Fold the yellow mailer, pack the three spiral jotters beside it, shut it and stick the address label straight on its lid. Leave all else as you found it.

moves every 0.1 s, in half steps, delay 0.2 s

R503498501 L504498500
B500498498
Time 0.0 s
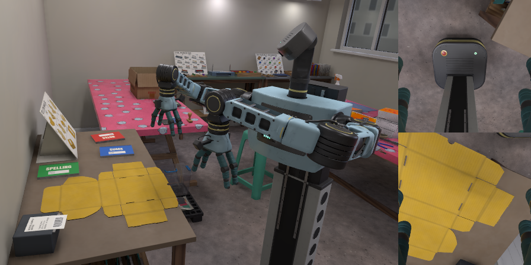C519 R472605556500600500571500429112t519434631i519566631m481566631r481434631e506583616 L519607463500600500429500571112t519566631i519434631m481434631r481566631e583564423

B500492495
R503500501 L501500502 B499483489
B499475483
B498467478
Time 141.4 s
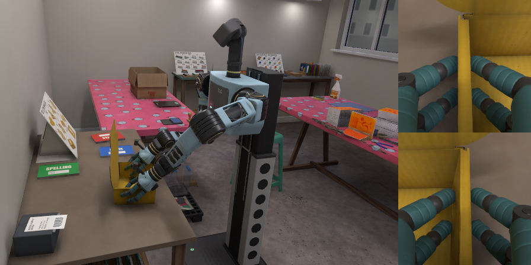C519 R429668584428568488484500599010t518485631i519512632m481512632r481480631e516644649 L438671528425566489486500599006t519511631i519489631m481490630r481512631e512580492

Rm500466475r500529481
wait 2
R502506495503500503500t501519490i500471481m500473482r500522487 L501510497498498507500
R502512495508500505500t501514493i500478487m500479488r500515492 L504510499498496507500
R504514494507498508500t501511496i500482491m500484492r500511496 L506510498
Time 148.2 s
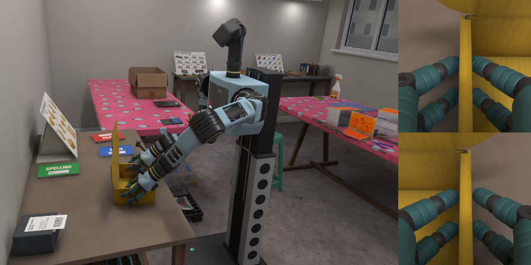C519 R429669583424563488483499599015t518486630i519517632m481515630r481484629e518644650 L439671527427567487484501599006t519511630i519490630m481490630r481512631e512579492

R507442502r500499501
R504460500
R503482501
hold
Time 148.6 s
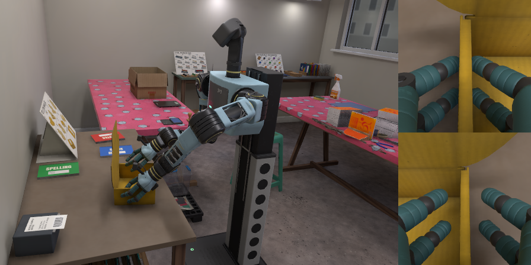C519 R430661583423563487483500599030t518477631i519523631m481523631r481478631e518644649 L439671527427567487484501599006t519511630i519490630m481490630r481512631e512579492

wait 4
R501500504
hold
hold
hold
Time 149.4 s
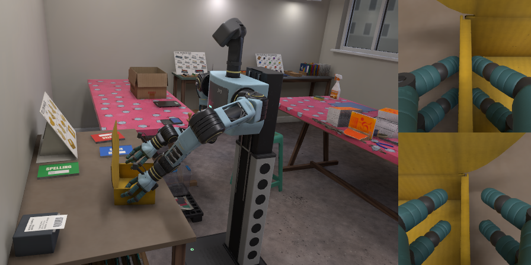C519 R431659583423562487483500599030t518477631i519523631m481523631r481477631e518643649 L439671527427567487484501599006t519511630i519490630m481490630r481512631e512579492

R524474512t500498500i500503500m500503500r500497500 L500496500t500497500i500504499m500507497r500496499
R544450526t500495500i500505500m500506500r500494500 L500492500501498502500t500499500i500501500m500502499r500499500
R553438550 L501490502t500501500i500499500m500499500r500501500
R545442573501498497500t500495500i500505500m500505500r500495500e530496551 L501490502t500503500i500497500m500497500r500503500
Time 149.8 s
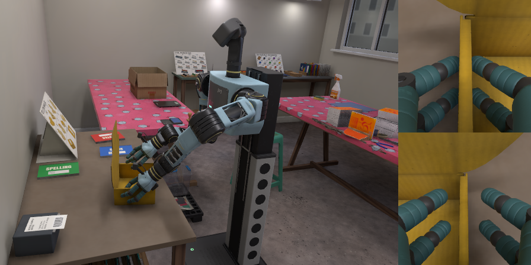C519 R431658584423562487483500599031t518476631i519524631m481523631r481477631e519643650 L439671527427567488484501599006t519511630i519490630m481490630r481512631e512579492

R534458590509490484500t500496500i500504500m500504500r500495500e512498553 L503484503502500499500t500505500i500495500m500495500r500505500
R522472597517478466500t500495500i500505500m500505500r500495500e488500541 L503472501502500495500t500511500i500489500m500488500r500511500
R507482591525468454500t500495500i500505500m500505500r500495500e456504513 L505454502503500490500t500509500r500509500
R496484585529462446500t500495500i500506500m500505500r500495500e427506489 L506438500502500489500t500506500m500492500r500506500
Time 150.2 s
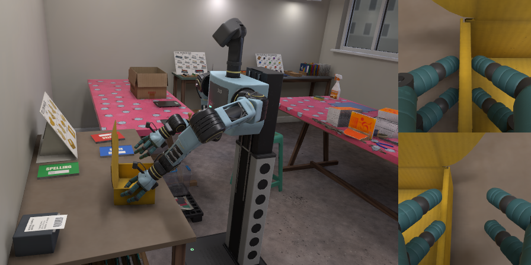C519 R439649594425564486481499598042t518471631i519529631m481529631r481471631e524643657 L439669527426567487483500599012t519514631i519487631m481487631r481515631e512578491

R496486591530460444500t500495500i500505500m500505500r500495500e413506486 L504426494501500491500
R502486595527460447500t500495500i500506500m500506500r500494500e405498510 L501422487
R503482574518466463500t500496500i500505500m500505500r500495500e377472598 L499440487
R511490558515478471500e354430673 L500462494
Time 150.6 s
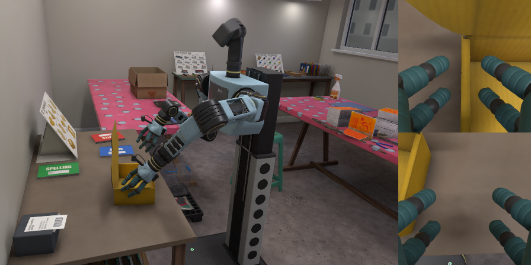C519 R440647609449585485461493592053t518465631i519535631m481534631r481466631e516644659 L439660527430571488483500599029t519523631i519478631m481477631r481523631e514569490

R515498550513490478500e379418666 L501480497
R518502547511494479500e427432611 L501486497
R516500537506494483500e467458560 L501488497
R515498528505494485500e482472537 L502488495
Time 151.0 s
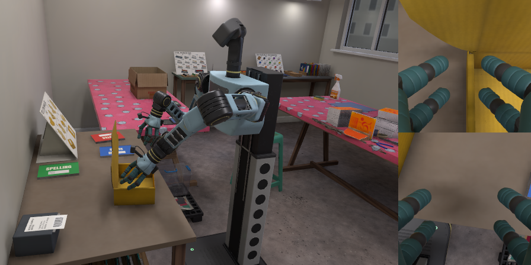C519 R442645620468594488446493584062t518461631i519539631m481539631r481461631e495636679 L439652525431571488483500599030t519523631i519477631m481477631r481523631e517563489

R513498527506492487500e488476530 L503488497
R513498527506492489500e489476528 L501490497
R513498527506492489500e489476528 L501490497
R513498527506492489500t500497500i500503500m500503500r500497500e489476528 L501488497
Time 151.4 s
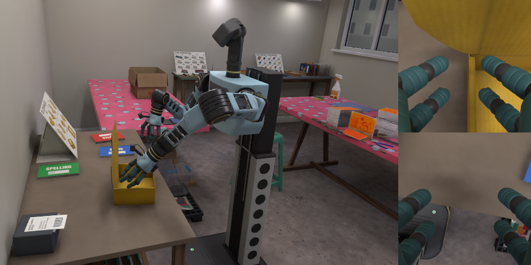C519 R444646626477597490443494582062t518461631i519539631m481539631r481461631e491630688 L439650524431571488483500599030t519523631i519477631m481477631r481523631e518562488

R517498539508488482500e485462540 L502484495
R521498554513482473500t500497500i500503500m500504500r500496500e479444553 L502480495
R518498559515482471500t500496500i500504500m500505500r500495500e479440551 L500484496
R513500551512484476500e483448539
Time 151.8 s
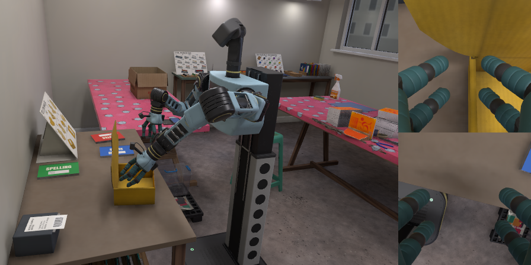C519 R446645631484598493438495578065t518459631i519541631m481541631r481459631e490625694 L439648524431571488483500599030t519523631i519477631m481477631r481523631e519560488

R506498532509490484500e487468522
Rr500499500 L502498499
hold
R503500501
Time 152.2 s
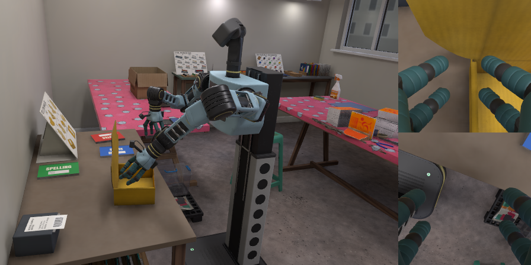C519 R449645639498600499430499572072t518456631i519544631m481545631r481455631e487616701 L439646523431571488483500599030t519523631i519477631m481477631r481523631e519559488

hold
hold
L503498501
L500498511508502503500
L497494531523504509500
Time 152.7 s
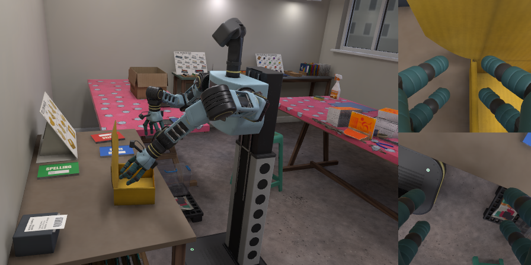C519 R449645640500600500430500571073t518455631i519544631m481545631r481455631e486615701 L439646523431571488483500599030t519523631i519477631m481477631r481523631e519559488

L495486553541506517500
L494472569557510525500e549566460
L499454569570512533500
L508434555578514537500
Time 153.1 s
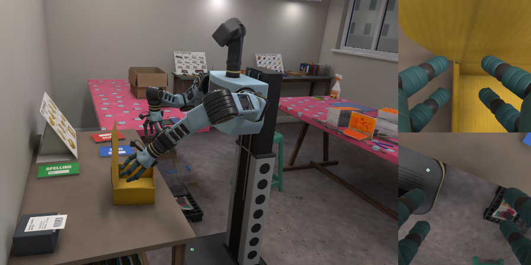C519 R449645640500600500430500571073t518455631i519544631m481545631r481455631e486615701 L438645530427568500485485598030t519523631i519477631m481477631r481523631e521561486

L524418525577516539500
L548416490566518537500
L578430451547518529500
L607460421523520517500
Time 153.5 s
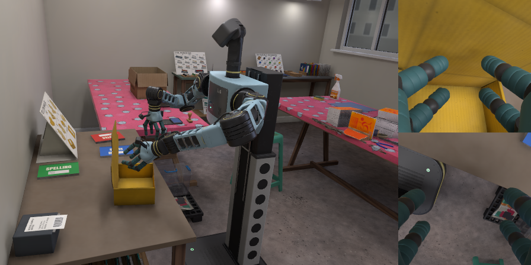C519 R449645640500600500430500571073t518455631i519544631m481545631r481455631e486616701 L439633539416545531500443582030t519523631i519477631m481477631r481523631e535575478

L635498399497520497500
L658536386473520474500e672458524
Re498496501 L671562377454516451500e647426536
L682580364438508432500e615406544
